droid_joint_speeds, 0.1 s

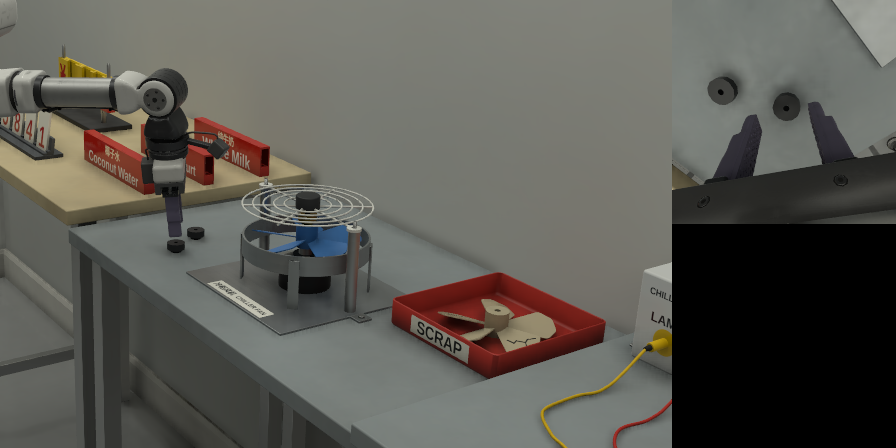R joints -53 94 81 122 88 92 -18, 670 -63 51, 12 -2 -99, -78 -62 -9, 46. Torso joints 543. Camera -665 -1216 667, 80 50 -33, 55 -84 5

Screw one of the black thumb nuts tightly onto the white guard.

[0.14, -0.07, 0.17, -0.25, -0.14, 0.09, 0.22, 0.61, 0.000]
